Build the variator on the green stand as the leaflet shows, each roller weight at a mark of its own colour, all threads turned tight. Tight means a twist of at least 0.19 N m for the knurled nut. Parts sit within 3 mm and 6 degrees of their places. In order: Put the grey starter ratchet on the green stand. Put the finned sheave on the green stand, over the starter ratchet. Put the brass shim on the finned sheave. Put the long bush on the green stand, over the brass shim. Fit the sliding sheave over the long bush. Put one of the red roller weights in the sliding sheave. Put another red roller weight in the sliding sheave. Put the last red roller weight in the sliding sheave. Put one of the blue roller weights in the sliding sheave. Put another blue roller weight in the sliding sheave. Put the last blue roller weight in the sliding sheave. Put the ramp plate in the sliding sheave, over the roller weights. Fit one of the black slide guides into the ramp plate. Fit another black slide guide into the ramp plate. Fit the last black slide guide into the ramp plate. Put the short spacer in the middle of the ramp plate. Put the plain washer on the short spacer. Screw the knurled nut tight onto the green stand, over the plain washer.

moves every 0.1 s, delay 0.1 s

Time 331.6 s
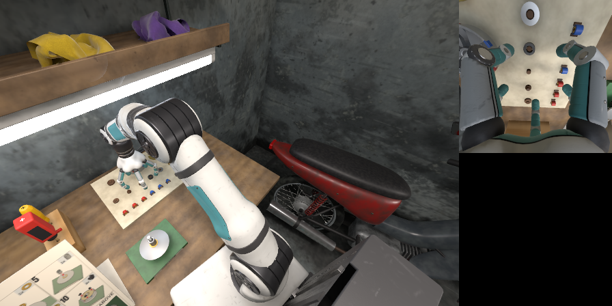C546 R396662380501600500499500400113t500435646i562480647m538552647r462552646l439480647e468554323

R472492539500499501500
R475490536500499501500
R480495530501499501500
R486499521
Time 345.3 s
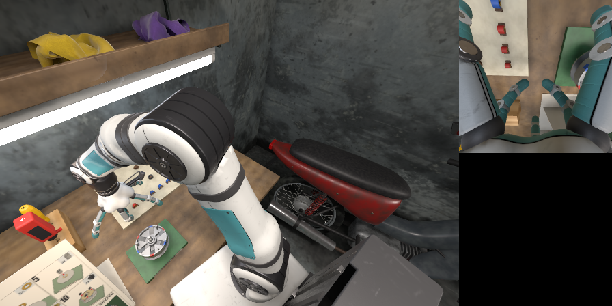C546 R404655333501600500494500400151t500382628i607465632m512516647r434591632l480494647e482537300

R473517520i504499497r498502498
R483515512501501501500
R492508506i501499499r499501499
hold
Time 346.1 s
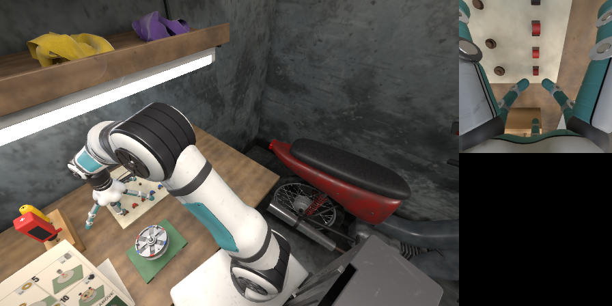C546 R391664343500600500491500400155t500381627i612464629m512516647r431595629l480494647e469546307

hold
R501499500
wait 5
R501498499
hold
R502498500
hold
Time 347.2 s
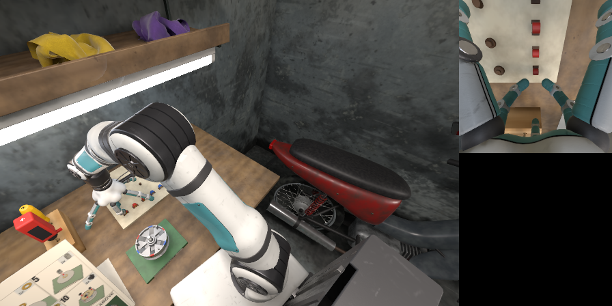C546 R390664343500600500491500400155t500381627i612464629m512516647r431595629l480494647e469546307

hold
hold
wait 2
R501509500
R501518500500501500500
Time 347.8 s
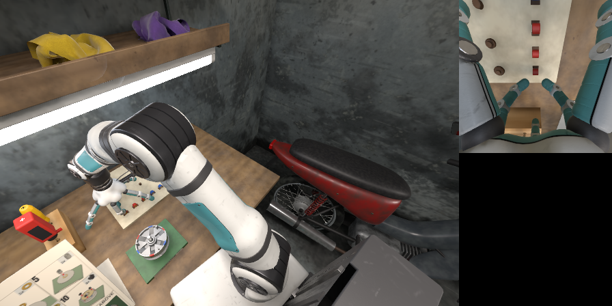C546 R391664343500600500491500400155t500381627i612464629m512516647r431595629l480494647e469546307

R500519500
R501515500
R502507499
R502501499
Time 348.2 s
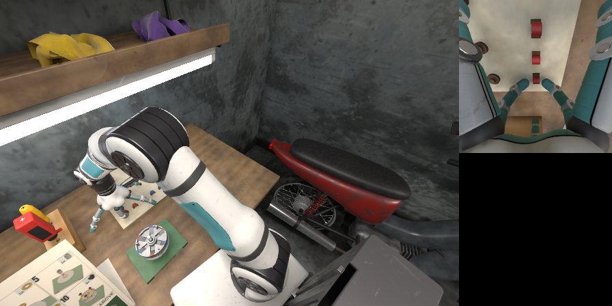C546 R391672343500600500490500400155t500381627i612464629m512516647r431595629l480494647e465549308

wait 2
Rm498497500l504501500
hold
Rm498497500l504501500
Rm497496499l506502499
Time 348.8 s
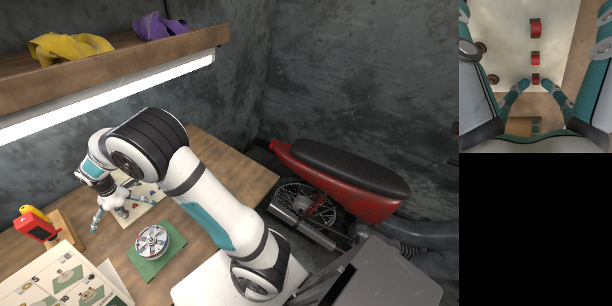C546 R391672343500600500490500400153t500381627i612464629m511515647r431595629l483494647e465549308

Rm497495499l506502498
Rm496495498l507502497
Rm496495498l507502497
Rm495494497l508503496
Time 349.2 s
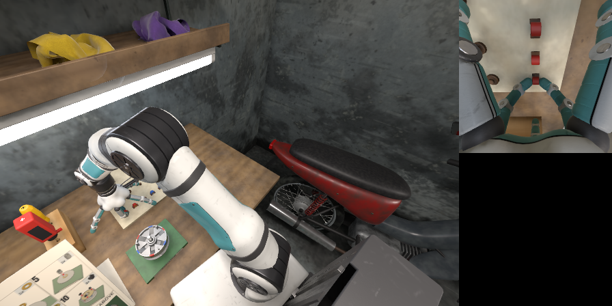C546 R391672343500600500490500400151t500381627i612464629m509511646r431595629l487496646e465549308

Rl507503496
hold
Rl506504497
Rl505504497
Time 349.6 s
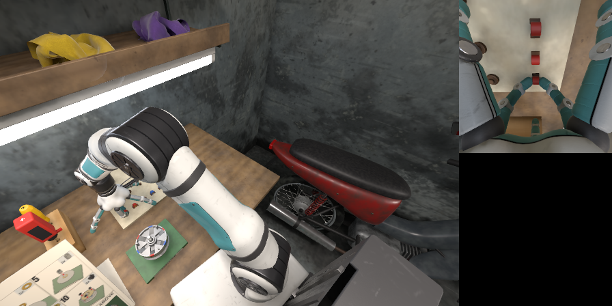C546 R391672343500600500490500400150t500381627i612464629m508510647r431595629l489495646e465549308

R501498500
R502491500
R505482498
R518476491
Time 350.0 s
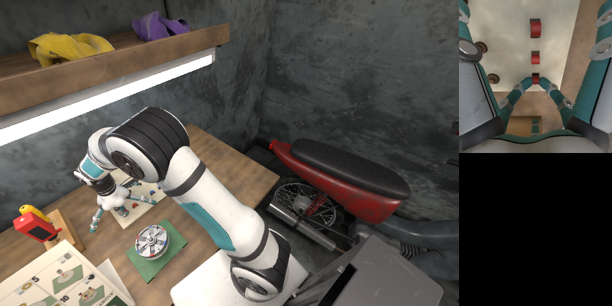C546 R391671343500600500490500400150t500381627i612464629m509510647r431595629l489495646e466548308

R532474484
R542472478
R547472474
R548472473
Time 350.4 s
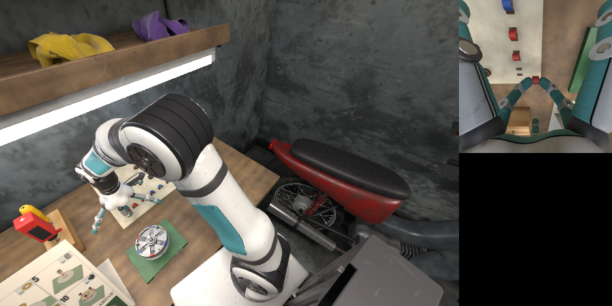C546 R403660336500600500490500401150t500381627i612464629m509510647r431595629l489495646e479538302

R548473472499499499500
R548480469
R547489466
R539500471
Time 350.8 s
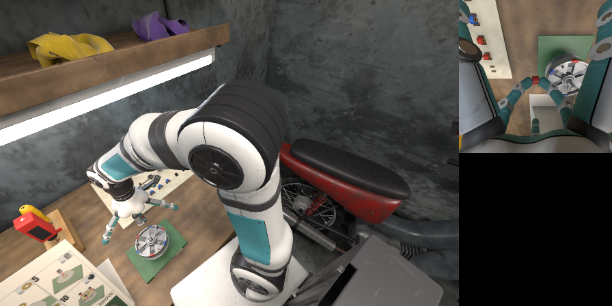C546 R423649324499600500491500400150t500381627i612464629m509510647r431595629l489495646e502530291

R528508479
R515507490
R505502497
hold
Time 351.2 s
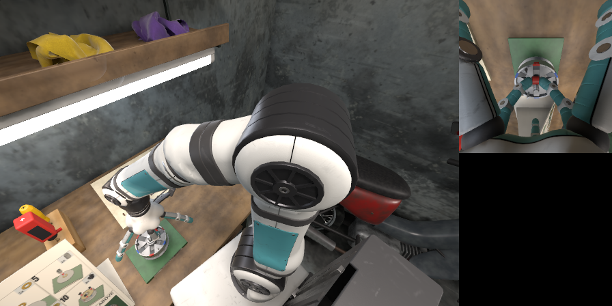C546 R435651315500600500491500400150t500381627i612464629m509510647r431595629l489495646e513528286

hold
hold
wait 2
R500500501
hold
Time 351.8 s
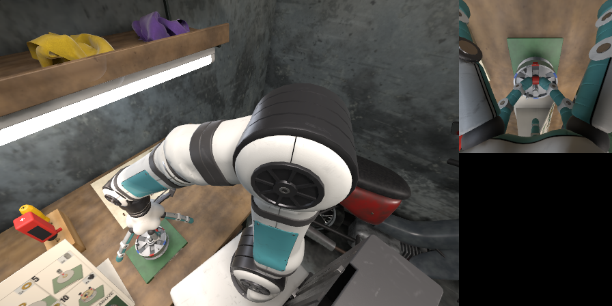C546 R436651314500600500491500400150t500381627i612464629m509510647r431595629l489495646e513528286

hold
hold
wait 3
R501503500500499501500
R502507500
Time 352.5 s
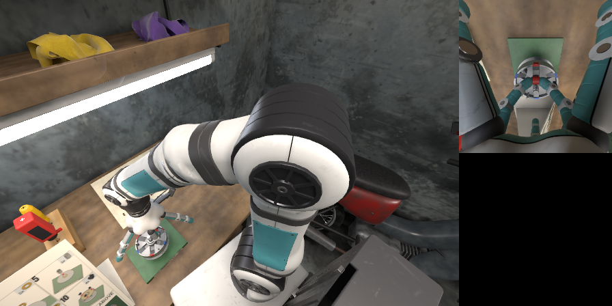C546 R436651315500600500491500400150t500381627i612464629m509510647r431595629l489495646e513528286

R502508500500499500500
R501507500
R501507500
R501506500
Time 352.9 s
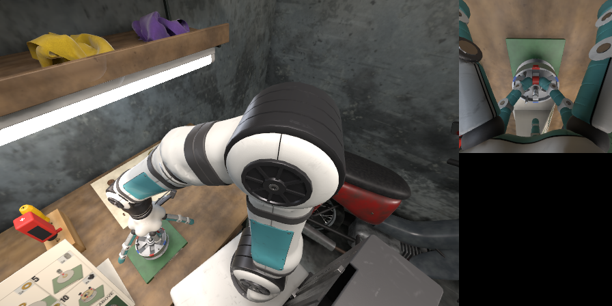C546 R436655314500600500492500400150t500381627i612464629m509510647r431595629l489495646e511529287

R501504500
hold
hold
Rm502503500l496499500
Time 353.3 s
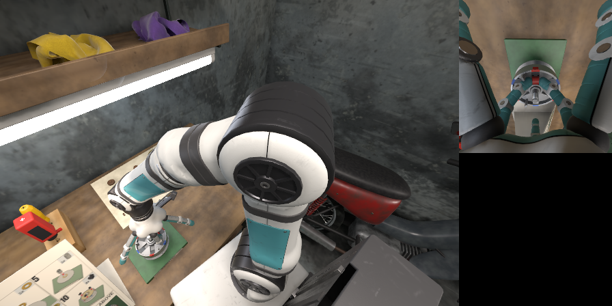C546 R436656314500600500492500400150t500381627i612464629m509510647r431595629l488495646e509529287

hold
Rl496499500
Rm503503500l496499500
Rm503503500l496499500
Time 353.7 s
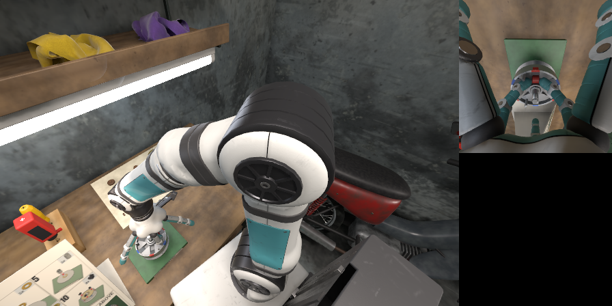C546 R436657314500600500492500400151t500381627i612464629m510512646r431595629l485494646e509529287

Rm503503500l496499500
Rm502503501
Rm500501501
hold
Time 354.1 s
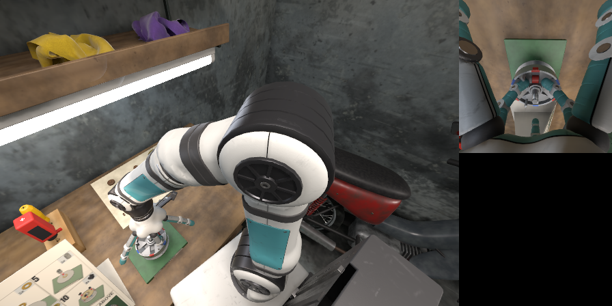C546 R436657314500600500492500400154t500381627i612464629m513515646r431595629l481493646e509529287

hold
R501492501m499501501
R500485502
R495480507m500501500
R487479514
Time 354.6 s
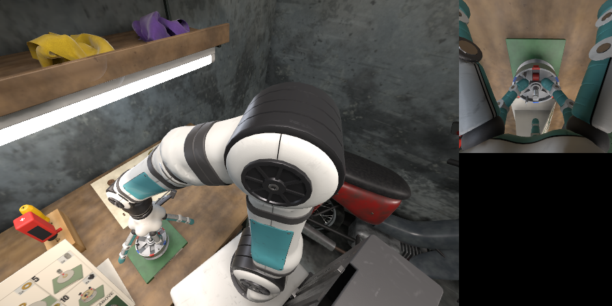C546 R436653315500600500492500400154t500381627i612464629m512515647r431595629l481493646e512529287

R477487525
R469498534
R464507537m500501500l500501501
R464511536
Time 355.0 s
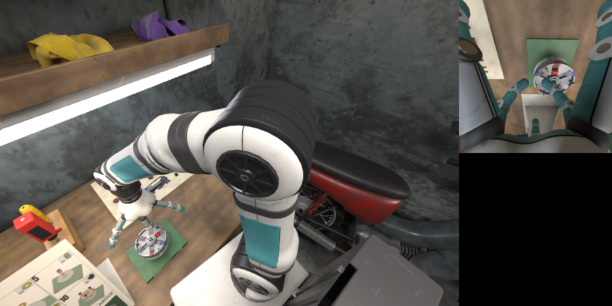C546 R426648325500600499492500400154t500381627i612464629m512516647r431595629l481493646e503529291

R465516534
R466520532501501501500
R466520531
R467517530
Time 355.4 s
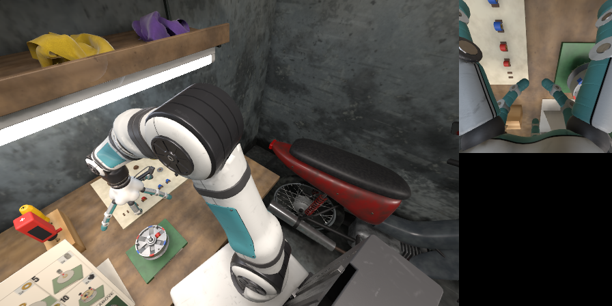C546 R410655340501600499492499400155t500381627i612464629m512516647r431595629l480494647e485536301

R474517523
R484516515
R493509507
hold
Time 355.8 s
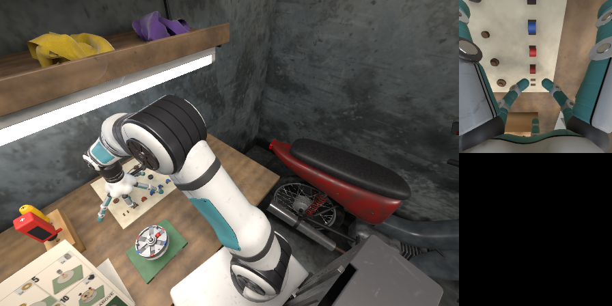C546 R398663350500600499492500400155t500381627i612464629m512516647r431595629l480494647e473544309

hold
hold
hold
hold
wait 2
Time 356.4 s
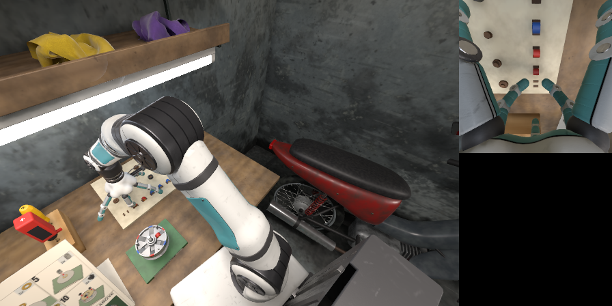C546 R397664351500600500491500400155t500381627i612464629m512516647r431595629l480494647e472545309

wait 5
R502508500
R502517500
R502519500
R501515500
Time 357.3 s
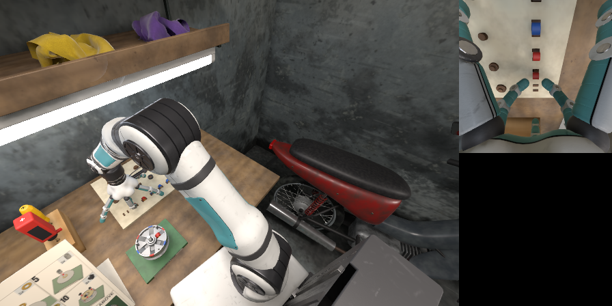C546 R397669351500600500491500400155t500381627i612464629m512516647r431595629l480494647e470546310

R502507500
hold
R501499499
hold
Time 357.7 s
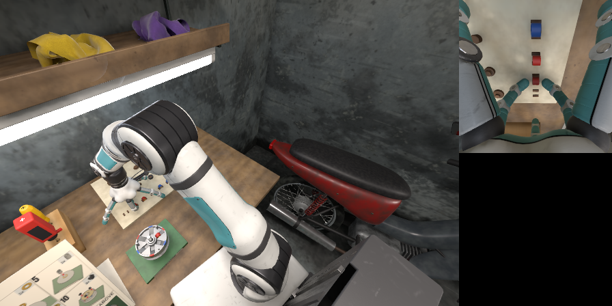C546 R398672351500600500491500400155t500381627i612464629m512516647r431595629l480494647e469547311

hold
R502499500
Rm497496500l504501500
hold
R501499500m497496499l505501499
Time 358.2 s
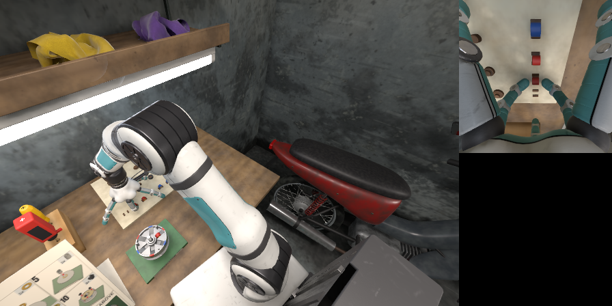C546 R398672351500600500491500400154t500381627i612464629m511515647r431595629l482494647e469547311

Rm496494498l506502498
Rm496494497l506502498
Rm496494497l506502498
Rm495494497l506502498
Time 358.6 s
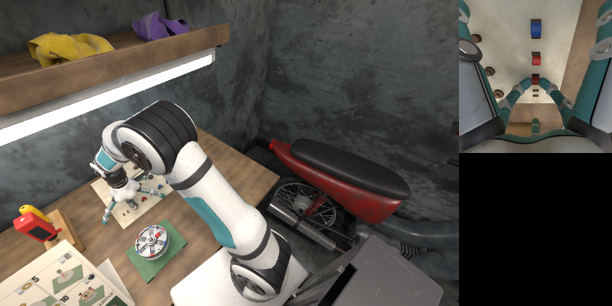C546 R397672351500600500491500400150t500381627i612464629m508510646r431595629l487495646e469547311

Rl506503497
Rm495495497l506503497
hold
hold
R502491500
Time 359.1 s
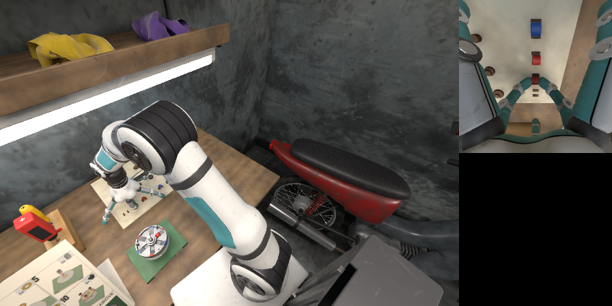C546 R397672351500600500491500400149t500381627i612464629m508509646r431595629l487495647e469547311

R503482498500502500500
R510474492500514500500
R518470485500527500500
R525468479500537500500
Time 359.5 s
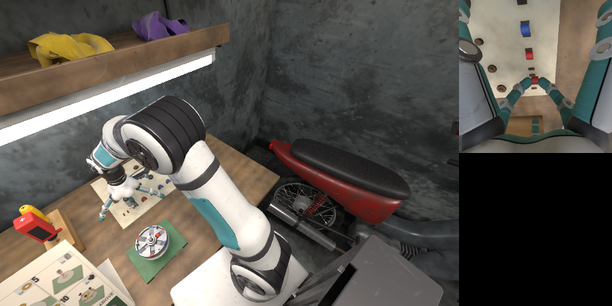C546 R400664348500600500476500403149t500381627i611463629m508509646r431595629l487495647e473544309

R529470474500542500500
R529472470500543500500
R528474467499544499500
R526479464499544499500
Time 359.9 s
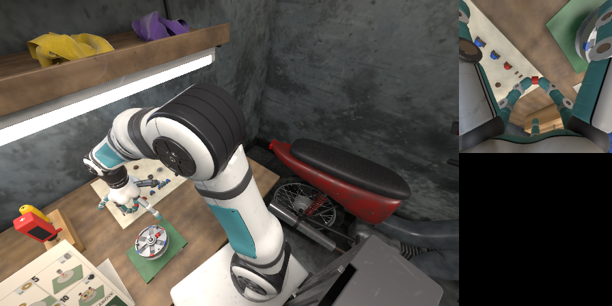C546 R412651336499600501423500436149t500381627i611463629m508509646r431595629l487495647e488534299

R524484461499543500500
R523489458499543500500
R522494458499542499500
R524500459499542499500
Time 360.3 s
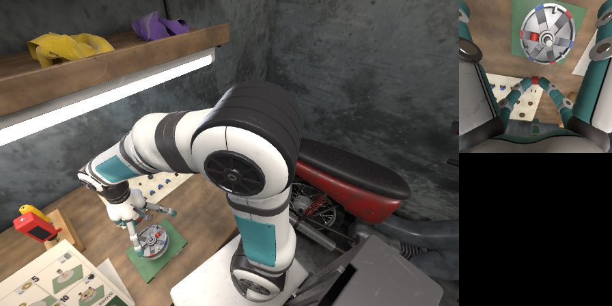C546 R422645319500600501400500498149t500381627i611463629m508509646r431595629l487495647e503530290

R525505462499541500500
R523510470499533500500
R518515479499524500500
R510512489499513500500
